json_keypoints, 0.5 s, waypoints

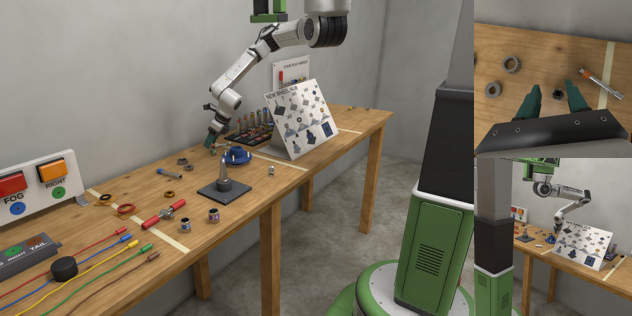R 803 82 63, 48 15 -87, 31 -95 1, 48. Base. Camera -145 1046 567, 58 -71 -40, -78 -62 -5
{"arm": {"points": [745.5, 64.2, 167.0, 792.8, 114.2, 62.9, 813.5, 49.3, 63.5]}, "base": [0.0, 0.0, 0.000]}

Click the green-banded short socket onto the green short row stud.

{"arm": {"points": [755.2, 49.7, 136.6, 789.9, 103.0, 30.5, 818.6, 50.5, 30.4]}, "base": [-0.1, 0.1, 0.000]}
